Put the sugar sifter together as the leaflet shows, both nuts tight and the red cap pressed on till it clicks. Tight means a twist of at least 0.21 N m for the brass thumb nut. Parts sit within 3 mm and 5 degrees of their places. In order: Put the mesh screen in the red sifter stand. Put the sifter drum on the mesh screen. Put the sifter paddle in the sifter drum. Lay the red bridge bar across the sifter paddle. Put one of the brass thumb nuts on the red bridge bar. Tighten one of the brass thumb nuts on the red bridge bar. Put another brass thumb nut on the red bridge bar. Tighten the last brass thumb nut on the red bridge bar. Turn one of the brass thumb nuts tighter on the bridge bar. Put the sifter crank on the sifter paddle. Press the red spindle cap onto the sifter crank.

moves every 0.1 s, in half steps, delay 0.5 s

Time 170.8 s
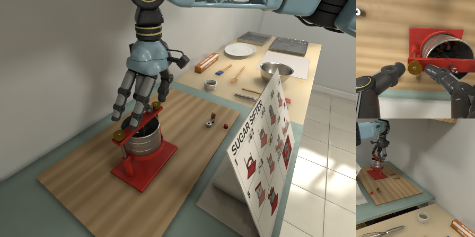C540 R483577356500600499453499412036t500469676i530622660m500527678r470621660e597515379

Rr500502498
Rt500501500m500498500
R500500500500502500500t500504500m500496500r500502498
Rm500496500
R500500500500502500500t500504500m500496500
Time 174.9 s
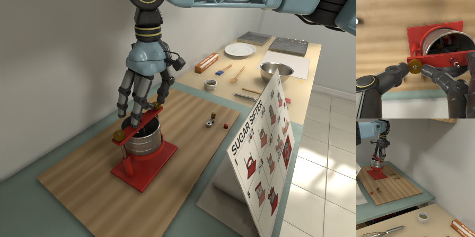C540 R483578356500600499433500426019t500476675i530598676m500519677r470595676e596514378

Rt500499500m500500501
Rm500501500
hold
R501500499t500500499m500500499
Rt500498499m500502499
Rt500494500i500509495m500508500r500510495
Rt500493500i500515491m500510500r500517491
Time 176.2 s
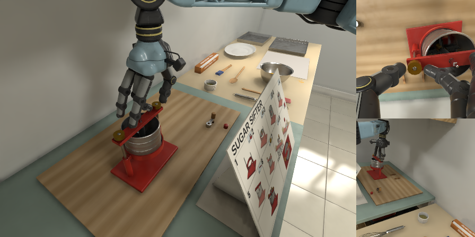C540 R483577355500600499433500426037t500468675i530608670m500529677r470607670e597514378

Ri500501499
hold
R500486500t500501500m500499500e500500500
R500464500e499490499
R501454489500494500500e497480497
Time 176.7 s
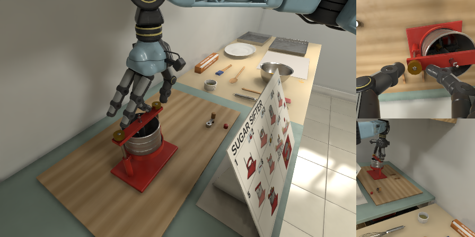C540 R483577356500600499433500426038t500468676i530624657m500529678r470624658e597514378

R501462472500482500500e497480497
R502478442500466500500e486490496
R500496408500452500500e475500496
R491508392500444500500e461508495
R476512393500442500500e441510491
R452510414500448500500e423512486
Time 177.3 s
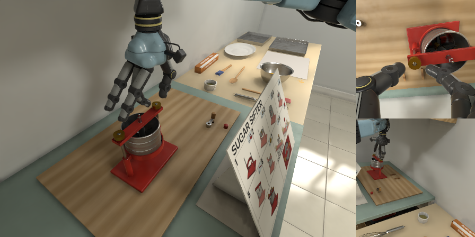C540 R483571354500600499435500424037t500469676i530624657m500529678r470624657e596511378

R428508441500458500500e412508480
R421504466500472500500e415508477
R432502481500486500500e434508481
R457502491e462504488
R482502498
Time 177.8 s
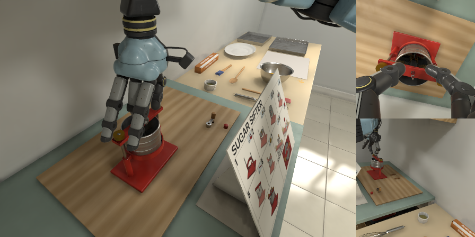C540 R482570333500600500471500404036t500469676i530625657m500528678r470624657e588512377

hold
hold
hold
R499514499
R499528499
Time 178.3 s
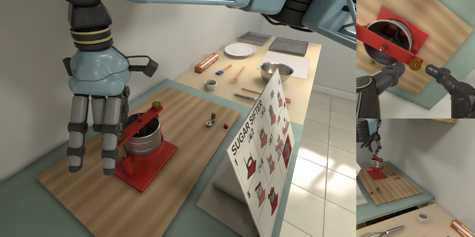C540 R464572323501600500493500400036t500469676i530625657m500529678r470624657e569513372

R499530499499500501500
R500522500
hold
R500504500
hold
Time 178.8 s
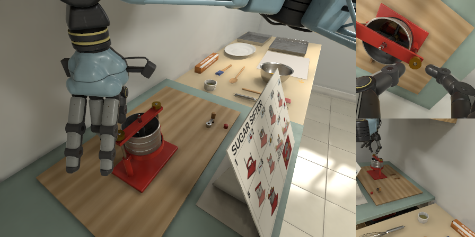C540 R464573323500600500493500400036t500469676i530625657m500528678r470624657e569513372

hold
hold
Rt500502500m500498500
R503500500500502500500t500505500m500495500e501508501
Rt500505500m500495500
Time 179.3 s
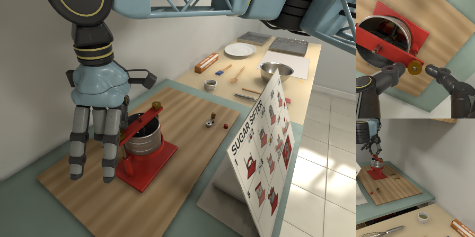C540 R464578323500600500493500400036t500469676i530625657m500528678r470624657e569516372

R501500501500502500500t500505500m500495500
Rt500505500m500495500
R500500500500502500500t500505500m500495500
Rt500500499m500494500
R500500500500506500500t500506498i500498502m500490497r500498502
R500500500500524500500t500513495i500493506m500480491r500493506
R500500500500544500500t500519493i500493506m500473487e499492499
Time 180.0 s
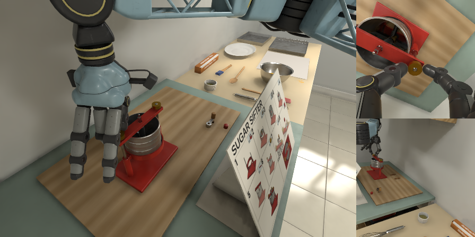C540 R464578323500600500491500400026t500474676i530625657m500523678r470624657e570517372

R500498500500564500500i500492506r500492506e503492500
R500498500500576500500t500519493i500492506r500492506e503492500
R500498500500582500500i500492506r500492506
R500498500500584500500i500492505m500473488r500492505e501486499
R500498500500584500500i500492505r500492505
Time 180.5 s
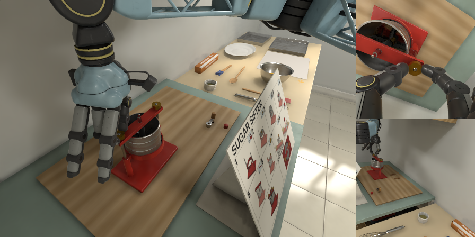C540 R464578323500600500479500402020t500476676i530621660m500520678r470621661e570516372

R500498500499584501500i500492505r500492505e501488499
R500498500499578501500t500518493i500492505r500492505
R500498500499568501500i500492504r500494503e503494500
R500498500500544500500
R500498500500520500500
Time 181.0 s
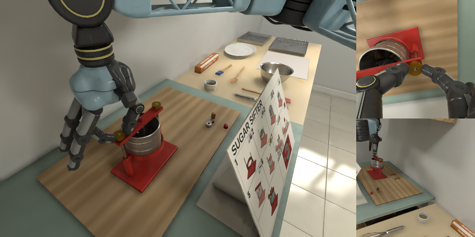C540 R464578323500600500420500439019t500476675i530609669m500519678r470608670e570513372

Ri500496501r500497501
hold
Rt500519493i500498501m500472487r500496501
R500498500500506500500t500522491m500468484
R500498500500512500500m500467484
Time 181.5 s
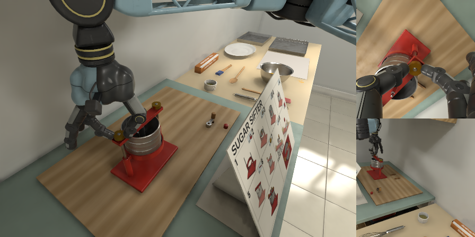C540 R464578324499600500400499492020t500476675i530597675m500519678r470599675e570510372

R500498500500520500500t500523491
R500498500499528499500e499496499
R500498500499532499500
R500498500500532500500
R500498500500528500500e499494499
R500498500500524500500
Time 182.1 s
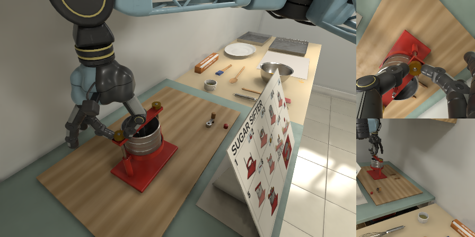C540 R464578324499600500400499497019t500477675i530595676m500519678r470594676e570509372

R500498500500516500500
hold
hold
R500498500500508500500
R500498500500516500500e500500500
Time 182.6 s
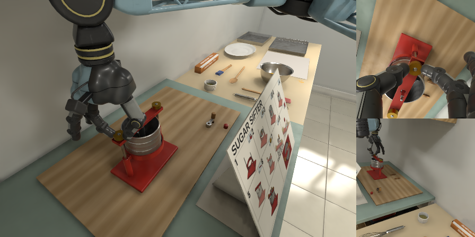C540 R464578324500600500403500523019t500477676i530595676m500519678r470594676e570508371

R500498500500524500500
R500498500500528500500
R500498500500530500500e499494499
R500498500500530500500
R500498500500526500500
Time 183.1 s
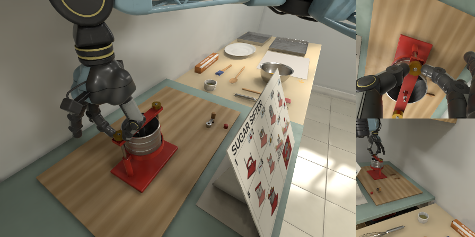C540 R464578324499600500405500531019t500477676i530595676m500519678r470594676e570507371

R500498500500522500500
hold
hold
R500498500500502500500
hold
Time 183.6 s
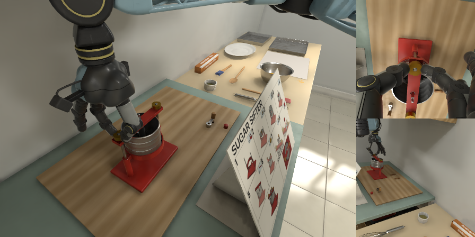C540 R464578324499600500414500551019t500477676i530595676m500519678r470594676e571506371

hold
R500498500500512500500e501504501
R500498500500522500500
R500498500500532500500
R500498500500536500500e497492497
R500498500499536499500
R500498500499530499500
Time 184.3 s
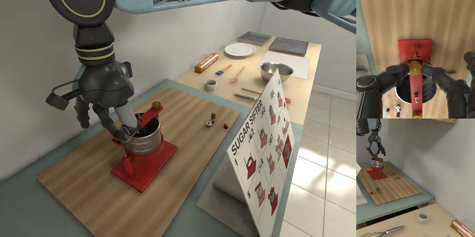C540 R464578324499600500419499559019t500477676i530595676m500519678r470594676e571504371

R500498500500518500500
hold
hold
R500498500500512500500
R500498500500522500500e500498500
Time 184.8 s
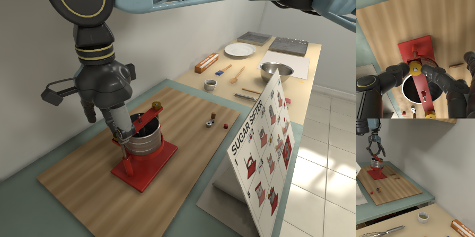C540 R464578324500600500440500580019t500477676i530595676m500519678r470594676e571503370

R500498500500526500500
R500498500500526500500
R500498500500518500500
hold
hold
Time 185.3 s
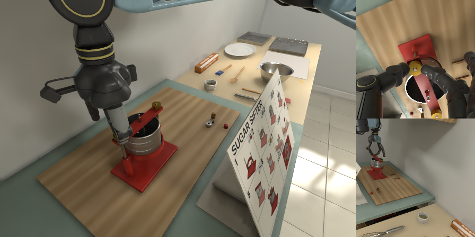C540 R464578324500600500446500584019t500477676i530594676m500519678r470594676e571502370

R500496500t500517494m500474489
R500496500500500500500t500506498m500491497
R500496500t500499500m500499500
R500496500500496500500m500501500e501506501
R500496500500476500500e500512503
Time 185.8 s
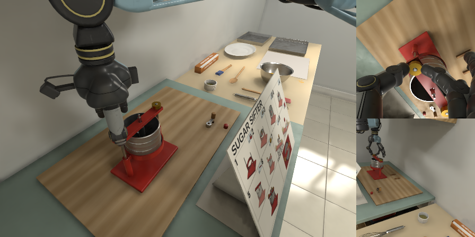C540 R464578324500600500460500591019t500477676i530594676m500519678r470594676e571501370

R500498500500452500500t500500499m500500499
R500500500500432500500t500497499i500502499m500502499r500502499e497518503
R500502500500420500500t500493499i500511494m500508499r500511495e498524504
R500502500500416500500t500493500i500519489m500509500r500520489e498522504
R500500497501416499500t500496500i500520488m500506500e497518503
R500498497501416499500t500500501i500518488m500501500r500515490
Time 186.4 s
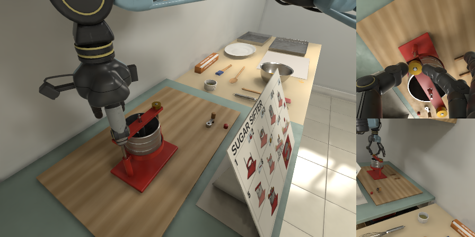C540 R464577324499600500444500583024t500475676i530595676m500522678r470594676e571502370

R500500500500416500500r500511492e496516501
R500500500500416500500i500507494r500510493e497520503
R501502499501418501500i500504497r500506495e497522503
R500500497501418501500e500518503
R501500499501416499500r500501499e499512501
